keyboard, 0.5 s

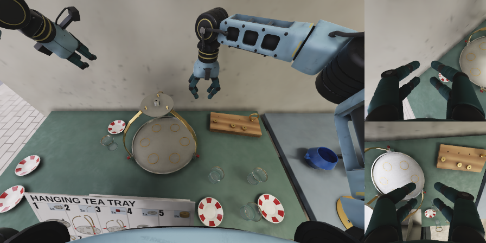R 81 346 410, 2 100 -1, 100 -2 -4, 34, tips 19 -25 131, 19 25 131, -19 25 131, -19 -25 131. L -326 226 450, 0 77 64, 71 45 -54, 21, tips 19 18 131, 19 -18 131, -19 -18 131, -19 18 131. Base. Head 0 52. Camera 634, 0 79 61, 100 0 0

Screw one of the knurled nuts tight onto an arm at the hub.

R> d65 f107 w23 q19 j1
